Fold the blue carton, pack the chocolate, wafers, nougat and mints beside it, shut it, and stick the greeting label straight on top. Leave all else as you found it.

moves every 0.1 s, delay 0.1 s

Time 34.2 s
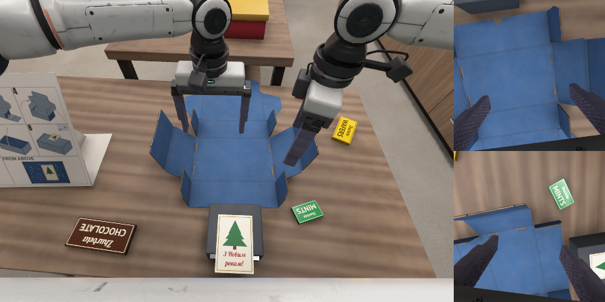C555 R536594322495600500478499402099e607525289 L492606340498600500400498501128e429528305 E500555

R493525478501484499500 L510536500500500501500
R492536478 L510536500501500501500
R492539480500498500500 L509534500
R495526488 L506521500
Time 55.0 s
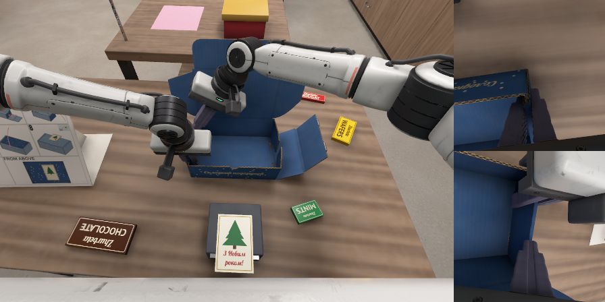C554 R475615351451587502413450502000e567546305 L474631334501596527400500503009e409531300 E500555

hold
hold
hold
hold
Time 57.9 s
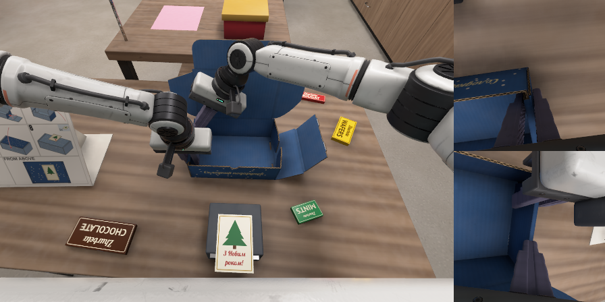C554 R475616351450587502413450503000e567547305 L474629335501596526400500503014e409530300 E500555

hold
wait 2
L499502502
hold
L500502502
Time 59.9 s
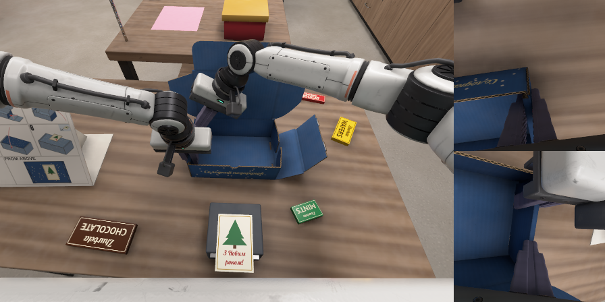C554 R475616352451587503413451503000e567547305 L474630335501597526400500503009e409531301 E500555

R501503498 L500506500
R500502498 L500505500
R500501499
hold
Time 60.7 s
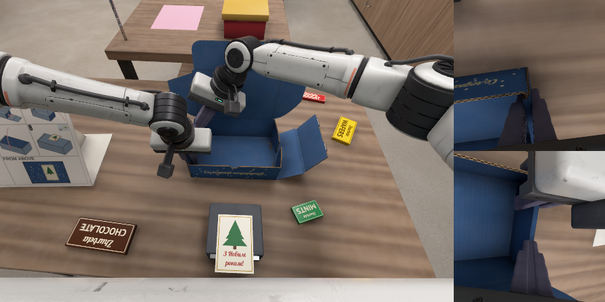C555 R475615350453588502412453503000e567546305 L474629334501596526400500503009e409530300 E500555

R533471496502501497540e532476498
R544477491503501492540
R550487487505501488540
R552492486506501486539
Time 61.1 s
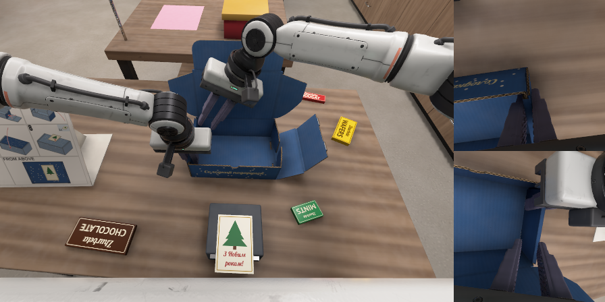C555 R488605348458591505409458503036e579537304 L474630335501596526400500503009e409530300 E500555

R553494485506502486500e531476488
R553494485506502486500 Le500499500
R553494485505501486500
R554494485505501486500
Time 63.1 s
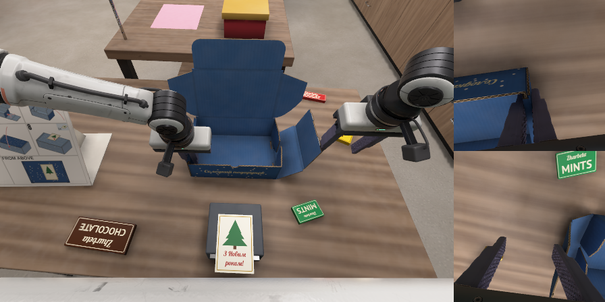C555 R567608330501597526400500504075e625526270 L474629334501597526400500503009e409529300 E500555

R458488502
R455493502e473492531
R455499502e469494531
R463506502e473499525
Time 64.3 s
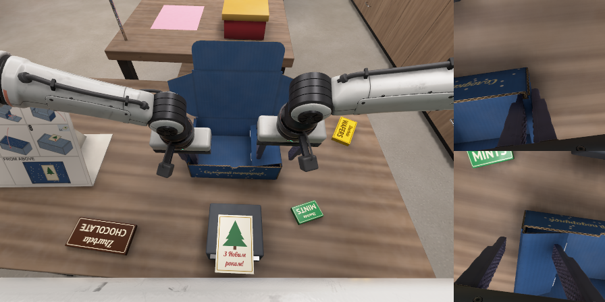C555 R531620332501597526400500504074e600532295 L474630334501597526400500503009e409530300 E500555

R498514500500500500469 L500497500
R498514500 L499484500
R500513500 L500470501
R503513500 L500459501
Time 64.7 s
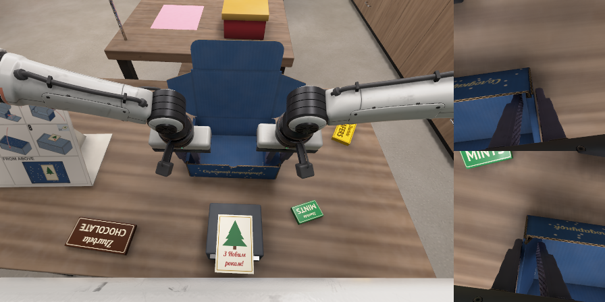C555 R532625332501597526400500504024e599534295 L474627334501597526400500503022e408528299 E500555

R505512500 L503454502500500500478e497473495
R507510499 L517461508e512479502
R507508499500500499490 L534474513498501498500e526491509
R506506500500500499484 L544488514495502493500e525503510
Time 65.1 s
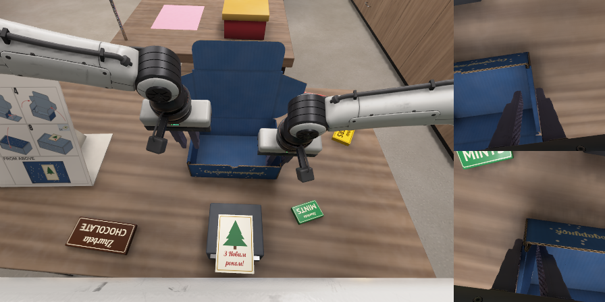C555 R533629332500597526400499504023e600536295 L477609336501596526400500503022e409519298 E500555

R504503500 L548496513493502487500e518511508
L549499512492502484500
L549500512492502485500
L549501512492502485500
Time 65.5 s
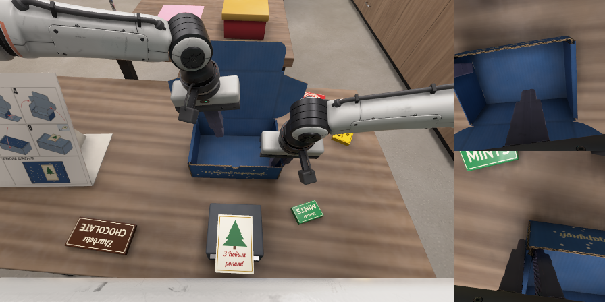C555 R534630332501596526400500504011e601536294 L497605341517597516402517505000e418522302 E500555

L549502511492502485500
R500500500500500500496 L549503511492502484500
L548505510492502485500e531526503
L545514507495501490500e536521501
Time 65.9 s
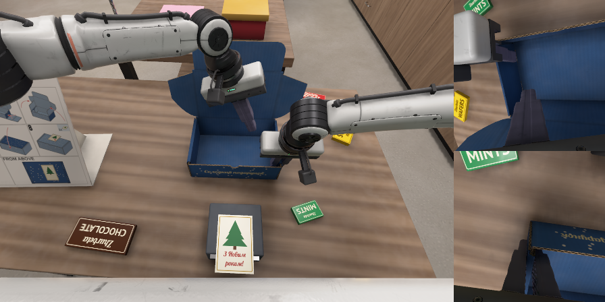C555 R534630331501597526400500503009e601536294 L521606347541591501409541504000e433537305 E500555

L540522503
L524523500501500499500
L507518500
L499510501
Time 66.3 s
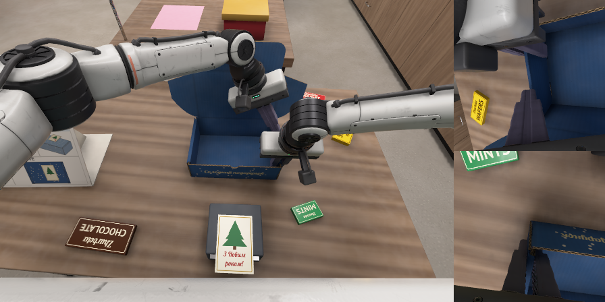C555 R534630331501597526400500503008e600536294 L535614348547588497412547504000e444542305 E500555

L499506501
hold
hold
L498510501
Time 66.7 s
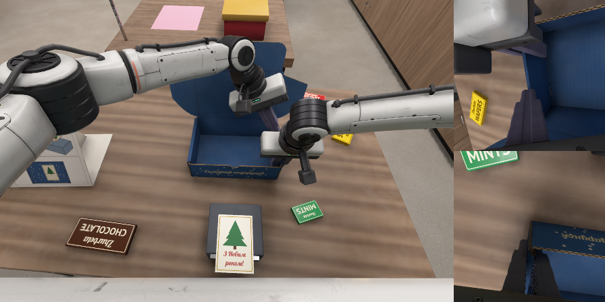C555 R535630332501597526400500504008e601537294 L535615348548588498412548504000e444544305 E500555

L497513501
L496517501
L496521501
L495522501
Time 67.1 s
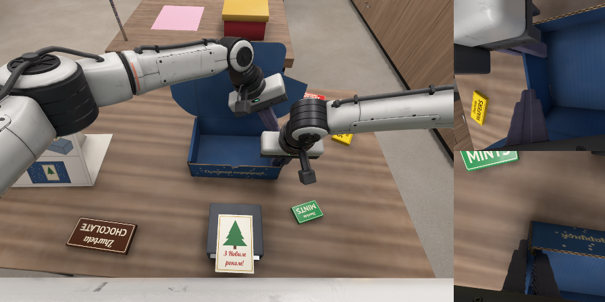C554 R535630332501597526400500504008e601537295 L535615349549587498413549504000e443544305 E500555

R499500500500500500505 L495523501
hold
hold
hold
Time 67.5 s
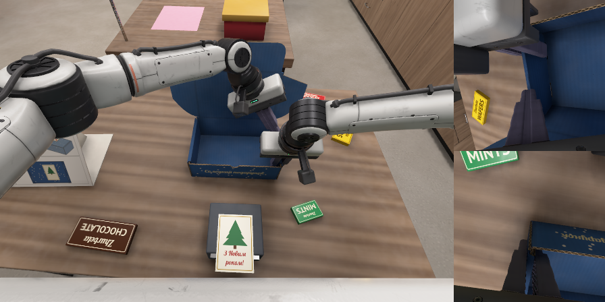C554 R535630332501596526400501504008e601537295 L535615349550587498414550504000e443545305 E500555

hold
hold
R501501503
R501500503
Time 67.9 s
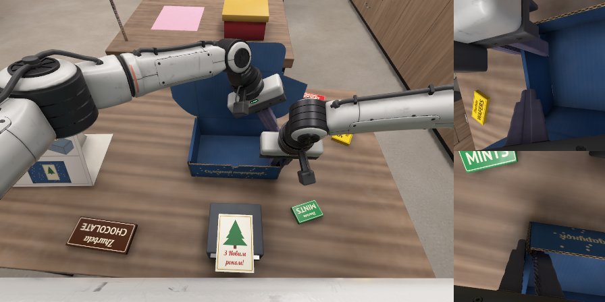C554 R534630332501596526400500504013e601537295 L535615349550586498414550504000e443545305 E500555

R501499502
hold
hold
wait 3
R501502503
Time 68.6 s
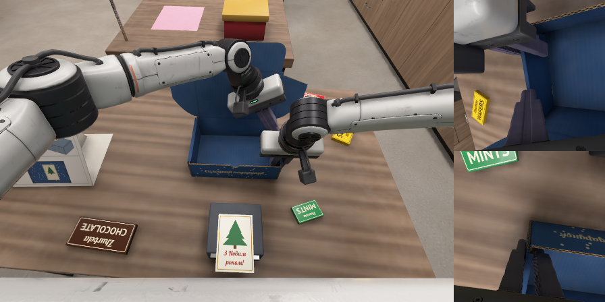C554 R534629332501596527400500504013e601536295 L535615349550587498414550504000e443545305 E500555

R501503504
hold
hold
R501501501499500500487
hold
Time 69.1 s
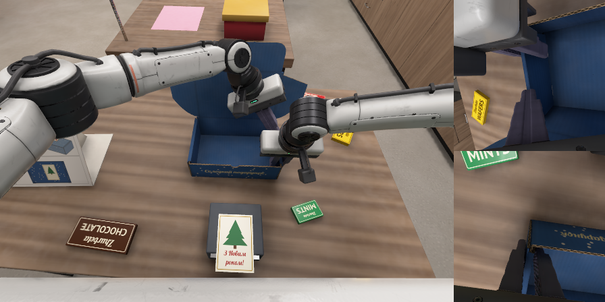C554 R535630333501596527400500504013e601536295 L535615349550587498414550504000e443545305 E500555

hold
hold
hold
R500502502500500500500
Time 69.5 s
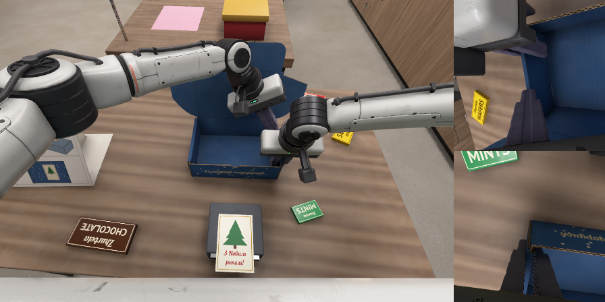C554 R535629332501597526400500504009e601536295 L535615349550587498414550504000e443545305 E500555

hold
R500505502
R500508502
R500512502
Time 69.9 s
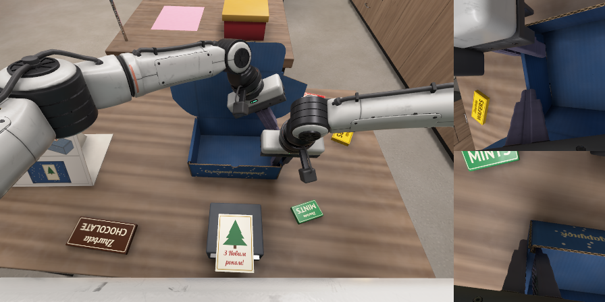C554 R535630333501597526400500504009e601537295 L535616349550587498413550504000e443545306 E500555

R500514502
R500514502
hold
R500509502
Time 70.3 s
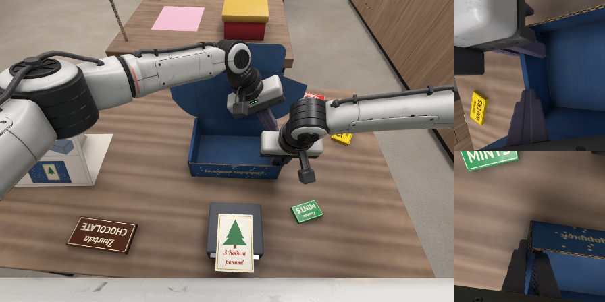C554 R535630333501596526400500504009e601537295 L535616349550587498413550504000e443546306 E500555

R500503502
R500501502
hold
hold
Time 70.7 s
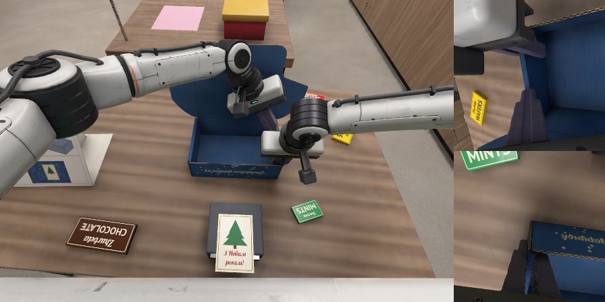C554 R535630332501596527400500504009e601537295 L535616349550587498413550504000e443545305 E500555

L498512501
L499505500
L499504500
hold
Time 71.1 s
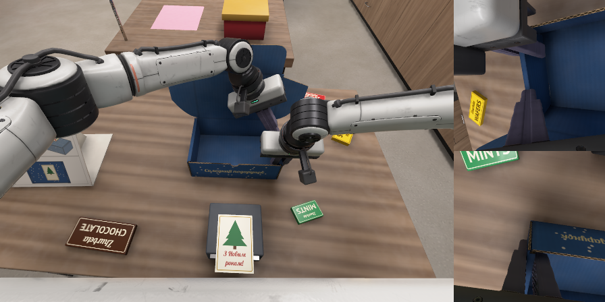C555 R534630332501596527400500504009e601537294 L535616348548588498412548504000e443544305 E500555

R500501501
hold
R500501501499500500513 L500503500
L500499499
R500501501 L499492499
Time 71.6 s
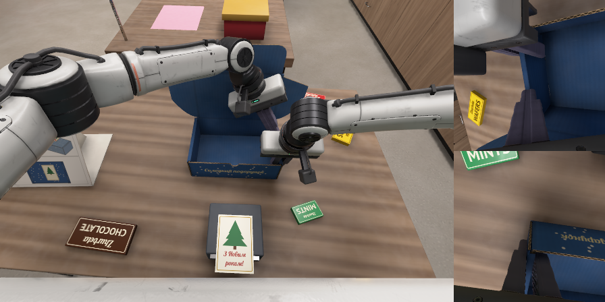C555 R535630332501596526400500504009e601537294 L535616348547588498412547504000e444544305 E500555

R500497500 L490479500e488485503
R500490499500500500500 L478471501e476480503
R500476499 L465476497e463484501
R501465500e506479497 L456486491499499500540e453489497
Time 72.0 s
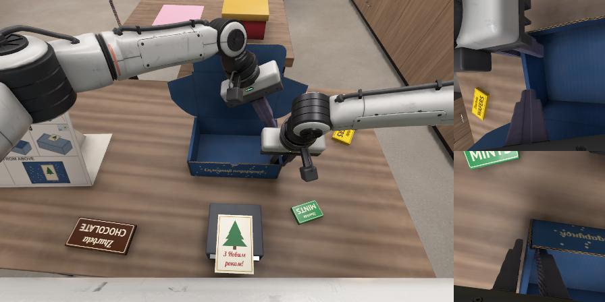C555 R534624332501596526400500504022e602534294 L526605348547588499412547504000e433537305 E500555

R503457500e506474495 L452494484496494502540
R508456501500501500540 L452500478493488505540
R523470508499505500540 L454504473492485507540
R539487518499510500540 L455506472492483507540
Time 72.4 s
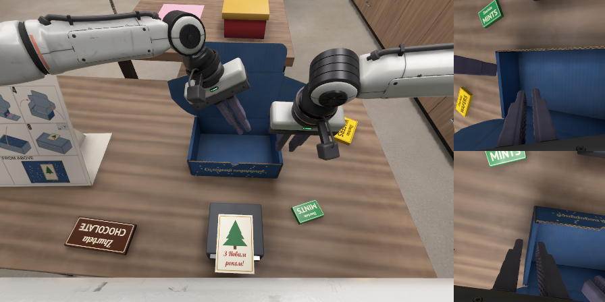C555 R537608333501596527400499505022e605525291 L508603340543590499410543490021e418533303 E500555

R546501524500512500540 L456508471492482507540e466489486
R546508525500512499540 L456508471492481508540e468486484
R546511524500511499500 L456507471492481507536e470490483
R546511523500511500500 L455508471493482507500e471493481
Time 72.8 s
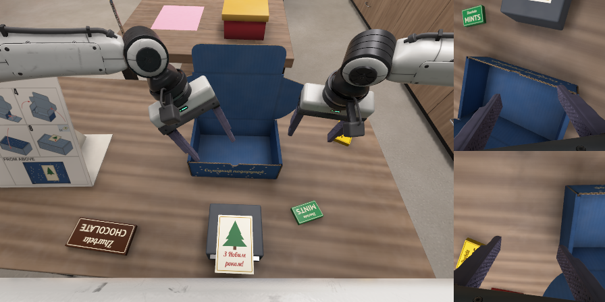C555 R557609343506597525402500522091e612525285 L489607328534594500413531461100e402528296 E500555

R546509525501511500500 L455507472494482507500
R546510524500511499500e506505494 L456508471494481507500
R546509525500511499500e503503497 L456507472494481507500
R545510524500511500500e501504499 L456508471495481508500
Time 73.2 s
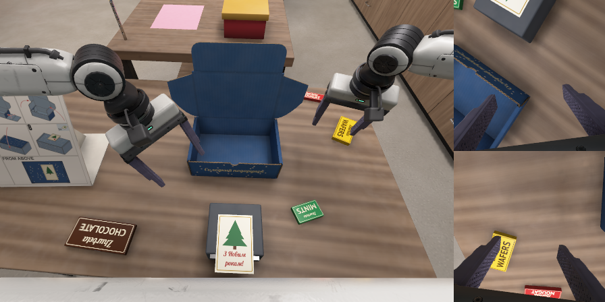C555 R577613353510597524408500538091e616528281 L469610315525597500426519436106e388526286 E500555

R545510524501511500500e499507502 L456507471496481508500
R542508522501510499500e498506502 L456506472496481507500
R526505513501506499500e498503502 L456507473497481507500
R508502505 L456508473497481507500
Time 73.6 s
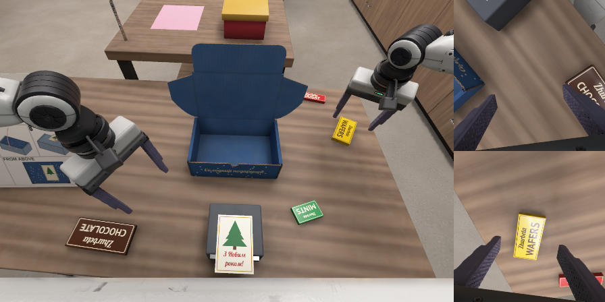C555 R595617363513597522414500552091e616531282 L450613303515599500447508416106e376525273 E500555

L456507476497481507500
R500499500 L456506478498481507500
R500500500500500500500 L456507472499481507500
L459507467499482507500
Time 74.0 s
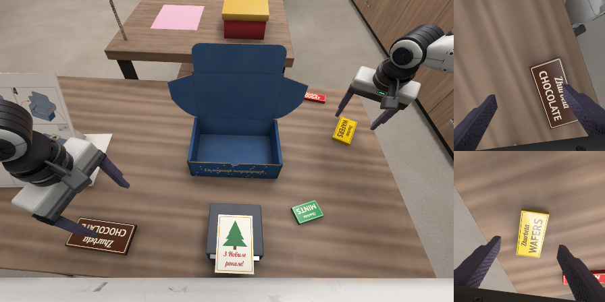C555 R596617363513597522415500552091e616531282 L431616292505600500473502404106e367528256 E500555

L475504477499489504500
L492501492
L499500500500500501500
hold
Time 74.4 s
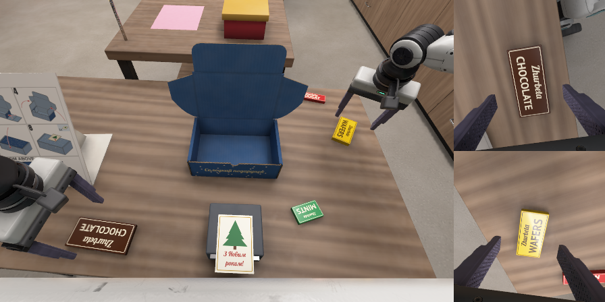C555 R596617363513597522415500552091e616531282 L422617284501600500486500401106e362532241 E500555

hold
hold
hold
R499499499
L501499500
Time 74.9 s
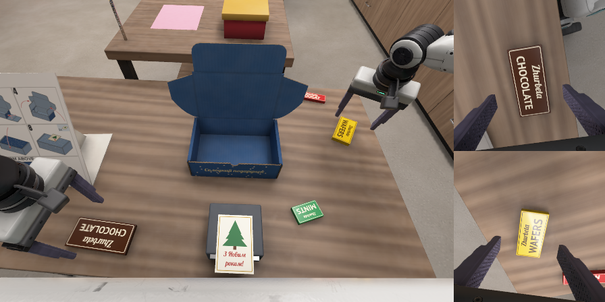C555 R596617363513597522415500552091e616531282 L422617284500600500486500401106e362532241 E500555

R500499499
L500500500
hold
hold
R501522507 L502523499
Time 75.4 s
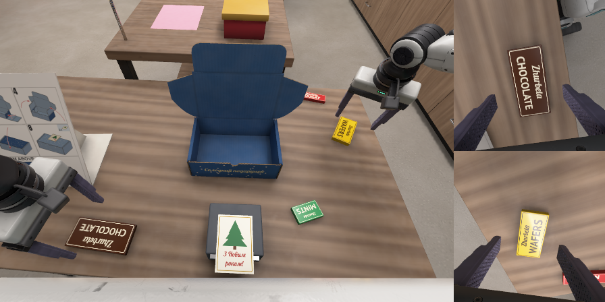C555 R596617363513597522415500552091e616531282 L422617284500600500486500401106e362532241 E500555

R502542514 L504544499
R503543512 L503542500
R503529508 L501529500
R503516503 L500517499
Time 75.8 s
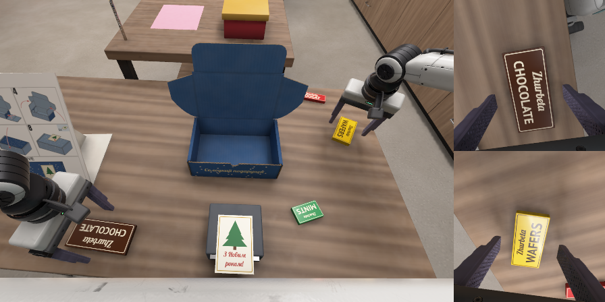C555 R597631367513597522415500552091e611539286 L423632283500600500486500401106e364534249 E500555

R501509502 L500509499
R501504501 L500504500
R501501500500501500500
hold
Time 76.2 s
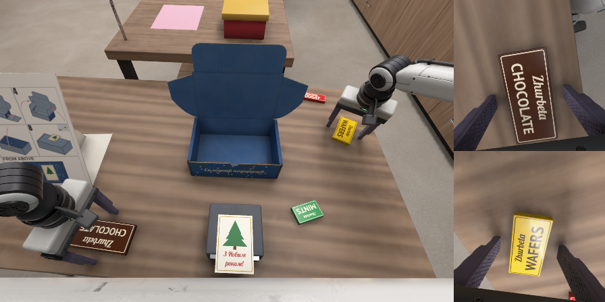C555 R597635368513597522415500552091e610541287 L423636283500600500486500401106e365535250 E500555

R500500500500500500460 L500500500500500500460
hold
hold
hold
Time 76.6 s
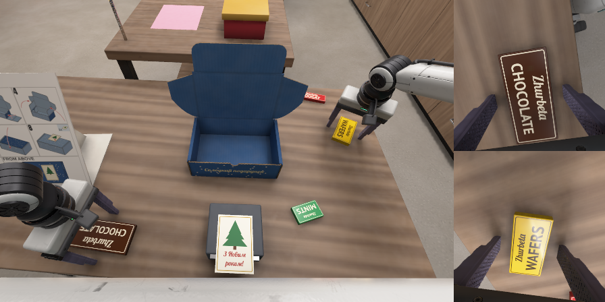C555 R597635368513597522415500552086e610541287 L423636284500600500486500401094e365535250 E500555

hold
hold
R500498500500500500495 L500497500500500500495
R500485500e502489500 L500484500
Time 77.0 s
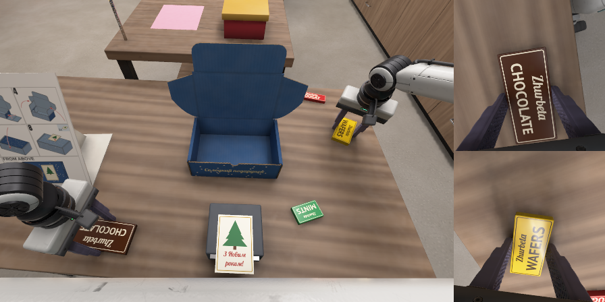C555 R597635368513597522415500552053e610540287 L423635283500600500486500401070e365535250 E500555

R499469500 L501470502
R496459496 L505461513
R491458491 L511460523
R481466483500496500500 L524470524499499500500
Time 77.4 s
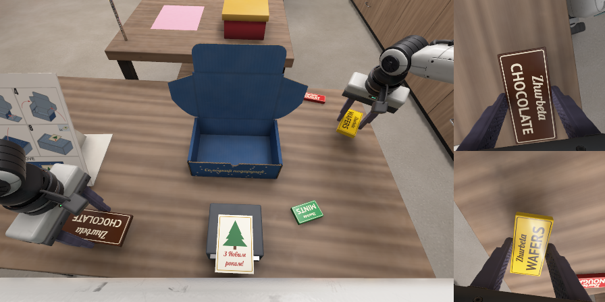C555 R596621367513596523415500553053e612535285 L425623287500600500486500401070e364533248 E500555

R470476475499492500500 L534482519500498500500
R465483470499491500500 L539490518
R464485469499492500500e507488491 L541494520500499500500
R464487469500492500500 L541496523500499500500
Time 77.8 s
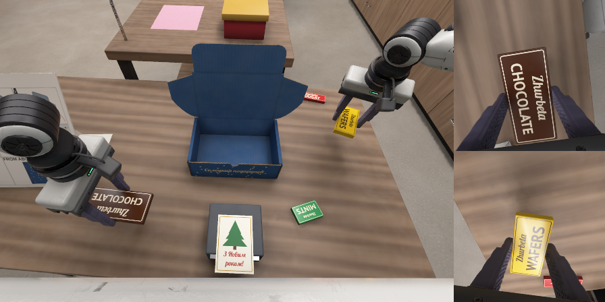C555 R583611356511596524410500543053e617529280 L439615296500600500488500401070e371529265 E500555

R466489471499492500500 L540496526501498499500
R479493482 L540495528
R492498494 L541495528500499499500
L541495529500499500500
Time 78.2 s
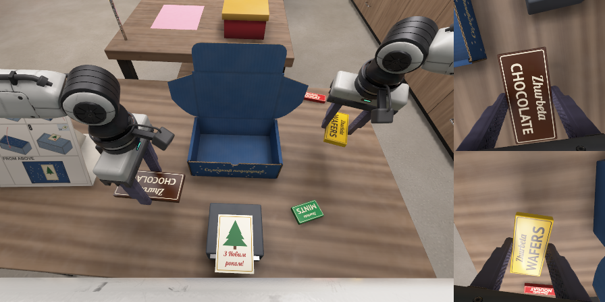C555 R572606346510596525406500535053e619525278 L457613308500600500490500400070e385528284 E500555

R500501500500499501500 L540495529501499500500
L540495528501498499500e538498523
R500500500500500500500 L540495528e539497520
R500500500 L540495529501499500500e541500518
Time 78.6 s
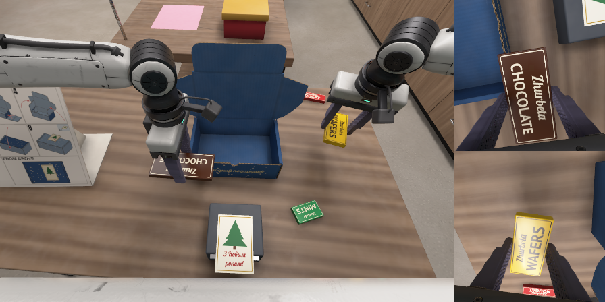C555 R572607346509597524406500535053e619526278 L477611322500600499493499400070e407528299 E500555

L540495529501499500500e542500515
L540495528
L540495529501499499500
L540495529501498500500
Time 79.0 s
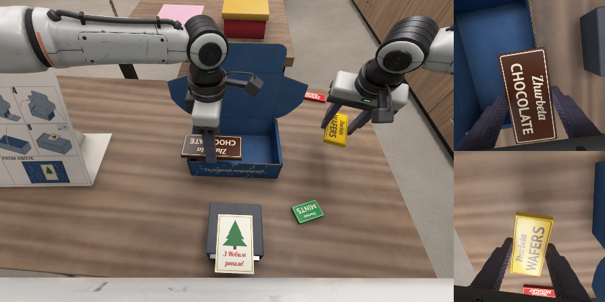C555 R572606346509597524406500535053e619525278 L492608332500600499494499400070e422528304 E500555

L537495527501498500500
L523497516
L507499506
hold
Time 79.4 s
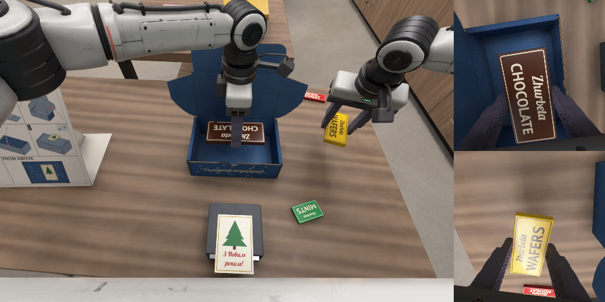C555 R572606346509597524406500535053e618525278 L505607341500600499496499400070e440530306 E500555

hold
R501500500
hold
hold
